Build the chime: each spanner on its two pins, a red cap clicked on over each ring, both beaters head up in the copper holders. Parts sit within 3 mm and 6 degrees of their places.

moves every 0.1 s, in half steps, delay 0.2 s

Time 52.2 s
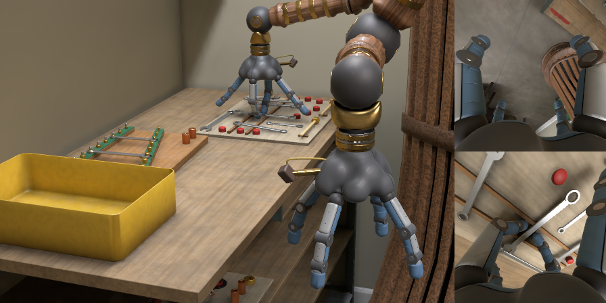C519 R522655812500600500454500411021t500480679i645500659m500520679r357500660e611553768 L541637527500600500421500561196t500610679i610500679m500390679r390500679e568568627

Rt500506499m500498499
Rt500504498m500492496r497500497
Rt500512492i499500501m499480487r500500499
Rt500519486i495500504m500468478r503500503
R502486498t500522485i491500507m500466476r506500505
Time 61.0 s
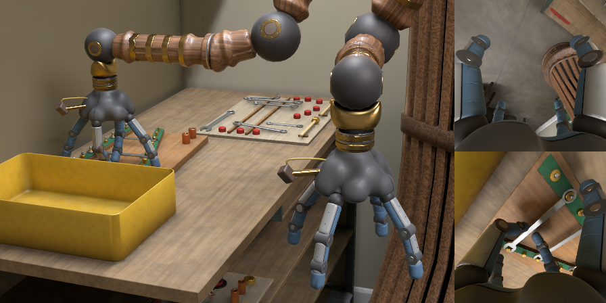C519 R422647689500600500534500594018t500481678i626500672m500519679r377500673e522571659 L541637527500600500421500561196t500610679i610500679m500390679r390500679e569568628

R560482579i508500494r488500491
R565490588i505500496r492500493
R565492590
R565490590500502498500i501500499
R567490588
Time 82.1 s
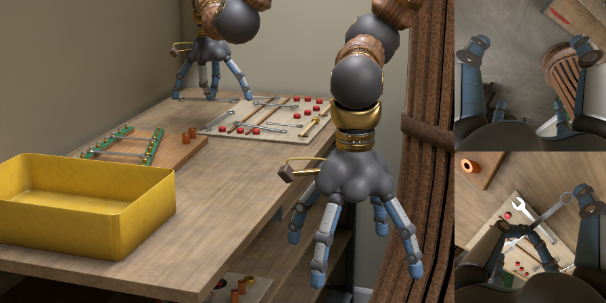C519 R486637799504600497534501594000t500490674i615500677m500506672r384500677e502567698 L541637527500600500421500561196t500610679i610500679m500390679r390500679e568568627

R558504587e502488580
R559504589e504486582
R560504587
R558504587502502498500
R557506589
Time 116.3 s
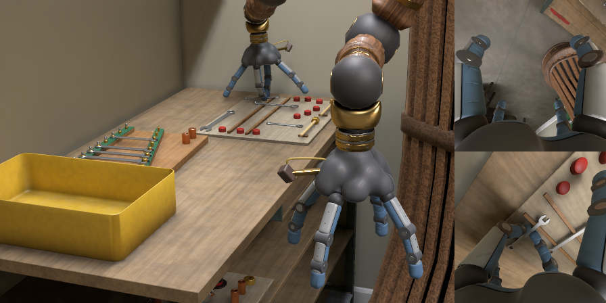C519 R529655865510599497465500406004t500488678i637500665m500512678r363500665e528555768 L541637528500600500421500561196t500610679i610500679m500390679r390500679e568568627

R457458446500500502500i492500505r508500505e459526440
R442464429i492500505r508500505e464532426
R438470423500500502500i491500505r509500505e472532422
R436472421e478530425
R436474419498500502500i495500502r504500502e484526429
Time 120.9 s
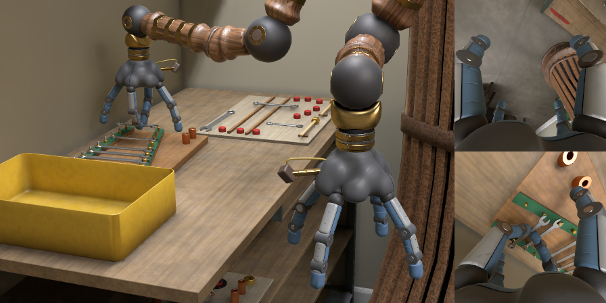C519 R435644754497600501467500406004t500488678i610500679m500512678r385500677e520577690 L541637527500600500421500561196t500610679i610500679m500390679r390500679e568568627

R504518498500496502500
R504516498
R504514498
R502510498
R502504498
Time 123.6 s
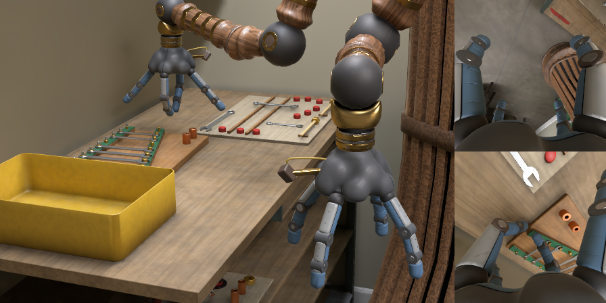C519 R459639775497600501467500405020t500480679i646500658m500520679r357500660e530582697 L541636528500600500421500561196t500610679i610500679m500390679r390500679e568568627

R581494566500502500500
R581494566500504500500r496500496e497498522
R581496566500504498500
R579498566
R581500566502502498500
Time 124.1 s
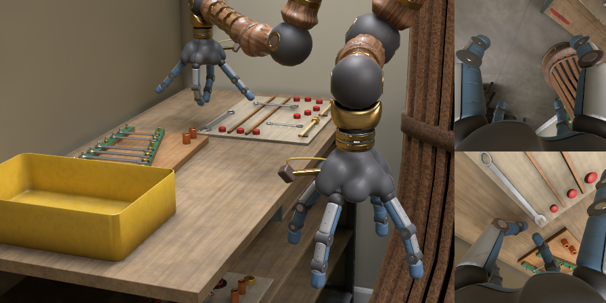C519 R481638794498600500465500406020t500480679i646500658m500520679r357500660e534583704 L541637528500600500421500561196t500610679i610500679m500390679r390500679e568568627

R581502566502504498500
R581504566
R581506568500502500500e480488539
R581506568500504500500e478486545
R579506566e485484547
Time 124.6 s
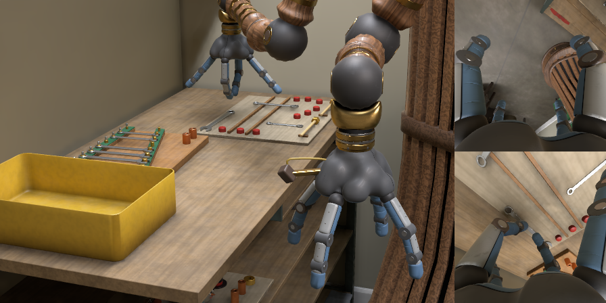C519 R502639812499600500462500407020t500480679i646500658m500520679r357500660e532581713 L541637527500600500421500561196t500610679i610500679m500390679r390500679e568568627

R579508564502502498500e489484550
R577508562502504498500
R571508558
R558512549502502498500
R544516536
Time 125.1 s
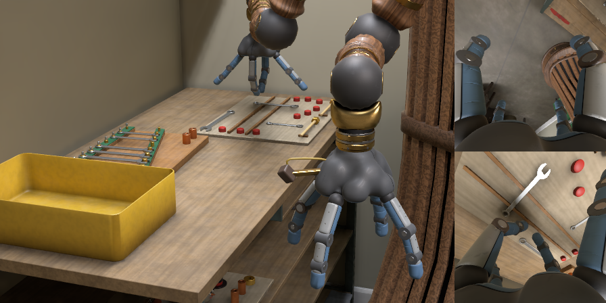C519 R524641831499600499460499408020t500480679i646500658m500520679r357500660e528577728 L541637527500600500421500561196t500610679i610500679m500390679r390500679e568568627

R527516521
R512514509
R504508502
hold
hold
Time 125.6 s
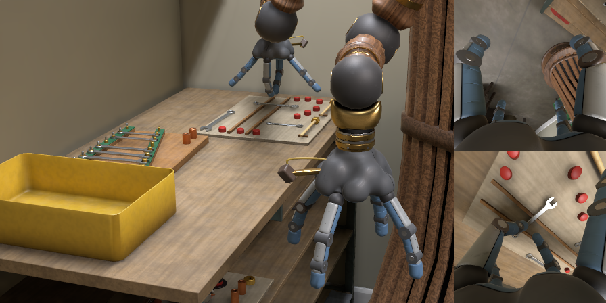C519 R534646840500600499459499409020t500480679i646500658m500520679r357500660e529574737 L541637528500600500421500561196t500610679i610500679m500390679r390500679e568568627

hold
hold
hold
R502514498
R502528500500502500500
R502532500e498498502
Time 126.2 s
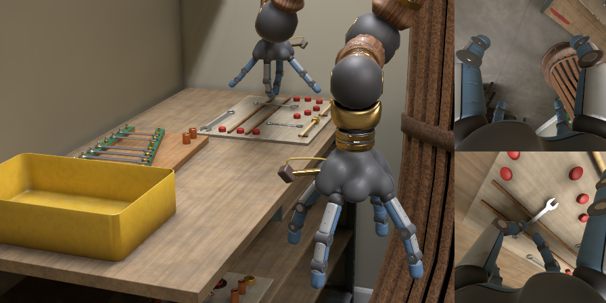C519 R534647840500600500459500409020t500480679i646500658m500520679r357500660e529574736 L541637527500600500421500561196t500610679i610500679m500390679r390500679e568568627

R502528500e498498502
R502522500
R502514498
R502506498502500500500
hold
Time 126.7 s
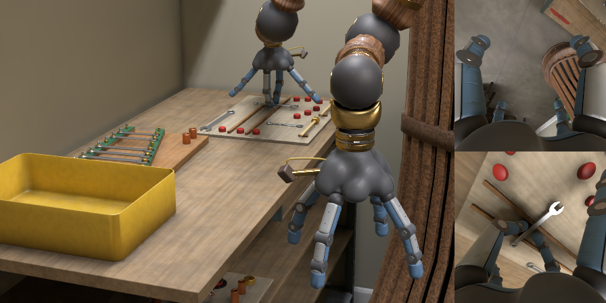C519 R534655840500600499458500409020t500480679i646500658m500520679r357500660e529574737 L541637528500600500421500561196t500610679i610500679m500390679r390500679e568568627

hold
hold
R504498500t500503500m500498500r497500498
R504500500t500506500m500496500
Rm500496500
Rt500506500m500495500
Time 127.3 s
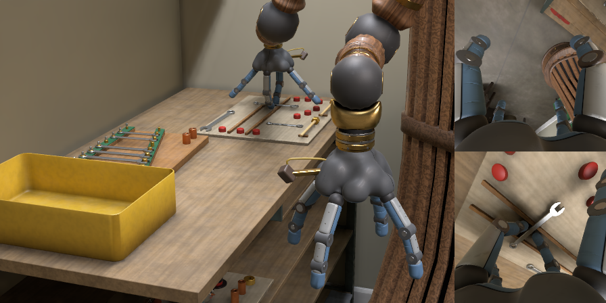C519 R534655840500600500458500409018t500482679i646500658m500519679r355500659e530575736 L541637527500600500421500561196t500610679i610500679m500390679r390500679e568568627

Rt500506499m500495500
Rt500506499m500495500
Rt500504498m500496498
Rt500509494i497500502m500487492r505500504
Rt500515490i493500506m500479486r508500506
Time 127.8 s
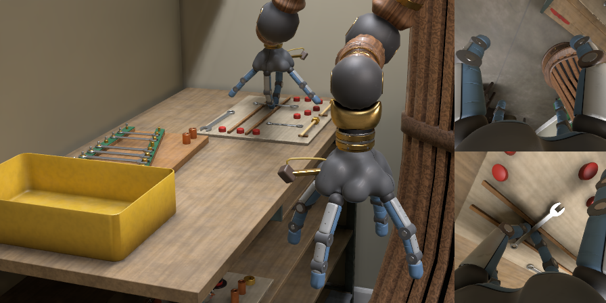C519 R534655840500600500458500409007t500488680i646500658m500514680r354500657e530575737 L541637527500600500421500561196t500610679i610500679m500390679r390500679e568568627

R502494498t500516490i492500506m500477485r508500506
R500472496i492500506r508500506
R494452492i492500506r508500506
R473450473i492500505r508500505
R451460449498498498500i492500505r508500505e488510455
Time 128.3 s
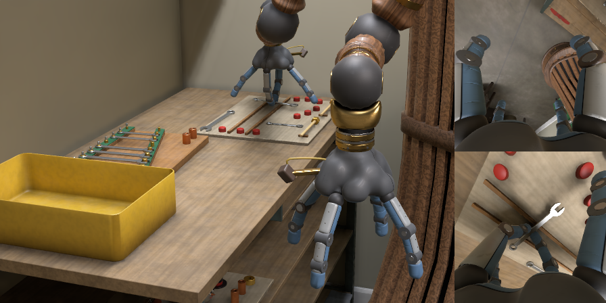C519 R533652840500600501458501409005t500489679i636500665m500513678r364500665e530575736 L541637528500600500421500561196t500610679i610500679m500390679r390500679e568568627

R433466432i492500505r508500505e491514443
R426470426498498498500i492500505r508500504e499514442
R426474424496498496500i491500505r508500504e505514446
R426476424i493500504r507500504e505512452
R424480424496498498500e504510454
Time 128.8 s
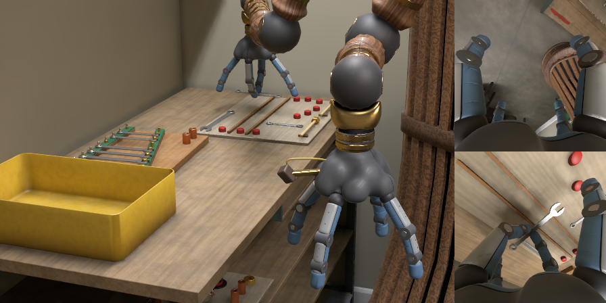C519 R517642824502600501460501409005t500489679i624500673m499513678r377500673e529579722 L541637527500600500421500561196t500610679i610500679m500390679r390500679e568568627

R424482422i496500502r505500503e502506458
R422484422496498498500
R422488422496498498500
R422490422496498498500
R424494422496498498500
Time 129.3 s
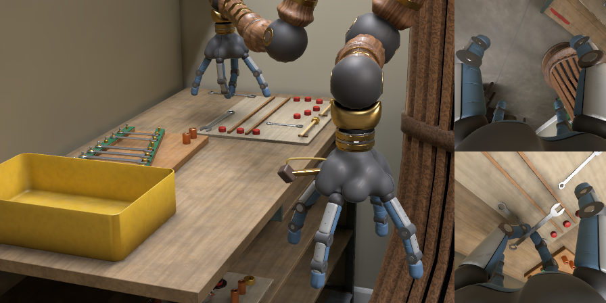C519 R496637803505600499461502408005t500489679i617500677m499513678r384500677e532582709 L541637527500600500421500561196t500610679i610500679m500390679r390500679e568568627

R422496422498498498500e483496471
R422498422498498498500e478494469
R422500420496496498500e475492473
R424500422e471490474
R424500424498498498500
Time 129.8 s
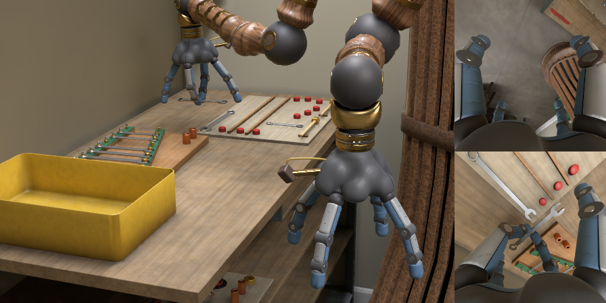C519 R474636781508600498463501407005t500489679i617500677m499513678r384500677e531582701 L541637527500600500421500561196t500610679i610500679m500390679r390500679e568568627

R424502422498498498500
R422504422498498498500
R424506424498498498500
R424506424498498498500i499500500m501477485e453476472
R426506424498498498500e452472469
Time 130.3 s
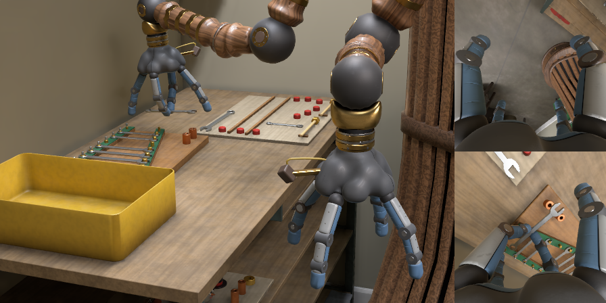C519 R452637760511599497465501406005t500489679i617500677m499513678r384500677e523579694 L541637527500600500421500561196t500610679i610500679m500390679r390500679e568568627

R426506424e453472474
R432508430498498500500e455472478
R443510441498498500500
R456512456500498500500
R475516473
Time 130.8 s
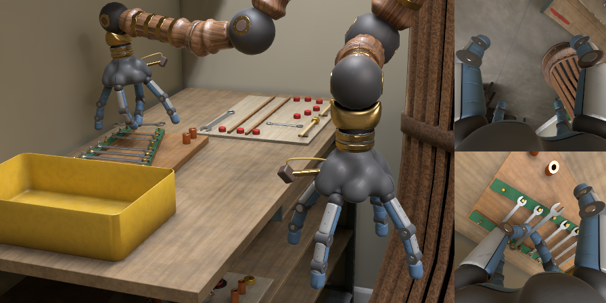C519 R431641740514599495467500406005t500489679i616500677m500513678r384500677e511572687 L541637527500600500421500561196t500610679i610500679m500390679r390500679e569568627

R491516485
R500508494
R502500498
hold
hold
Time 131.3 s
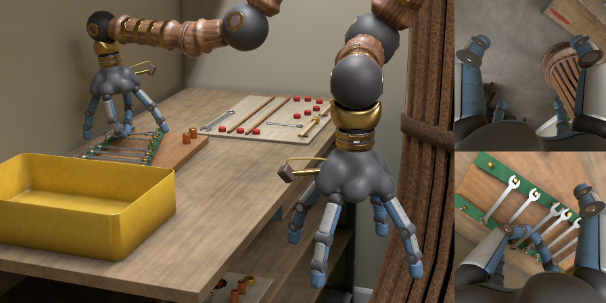C519 R426644734514599496467501406005t500489679i616500677m500513678r384500677e507569685 L541637528500600500421500561196t500610679i610500679m500390679r390500679e569568628

hold
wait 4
R506504500504500508500
R510512501505500514500
R510516501503500512500
R506518498
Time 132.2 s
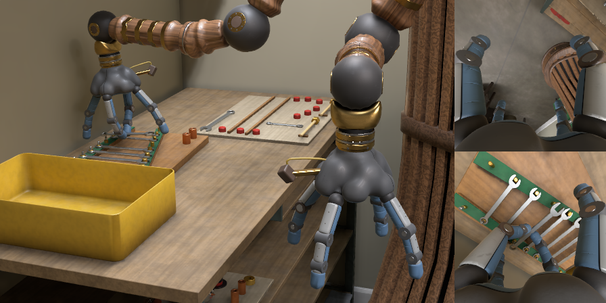C519 R426645735511599497467501406005t500489679i616500677m500513678r384500677e509570685 L541637527500600500421500561196t500610679i610500679m500390679r390500679e569568627

R502516498
R502514500
R502506500
hold
hold
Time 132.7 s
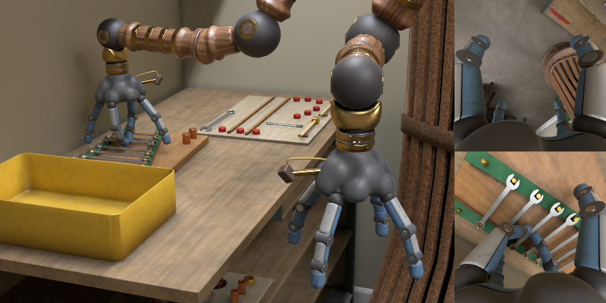C519 R426650735506600498467500406005t500489679i616500677m500513678r384500677e513573685 L541637527500600500421500561196t500610679i610500679m500390679r390500679e569568627

hold
R502500500t500511494m500482489
Rt500504498m500494497
Rt500499500m500501500
Rt500499500m500501500
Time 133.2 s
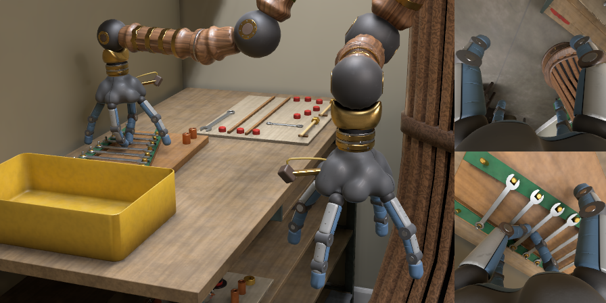C519 R427651735506600498467500406005t500489679i616500677m500513678r384500677e513573685 L541637527500600500421500561196t500610679i610500679m500390679r390500679e569568627

Rt500498499m500501499
R504494498t500498499m500502499
R506474500t500493500i506500497m500505500r494500497
R512456503500502500500i516500491m500506500r484500491
R537456516500508500500i520500488m500503500r483500491e518508493
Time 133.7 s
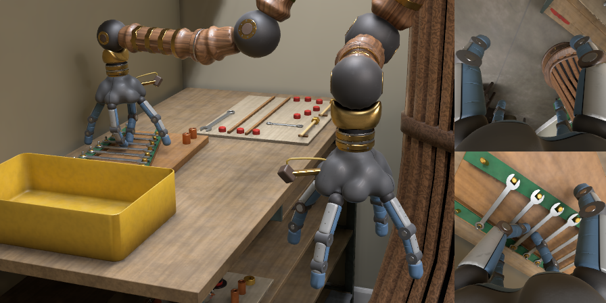C519 R427651735506600498467500406010t500486678i616500677m500516679r384500677e514573685 L541637527500600500421500561196t500610679i610500679m500390679r390500679e569568627

R567466530502514500500i520500487m500501500r484500490
R586474539502518500500i515500489r486500490
R598482543500520500500i509500493r488500491
R602486545500522500500i506500496r491500493e571530520
R600486545500522500500e571526524
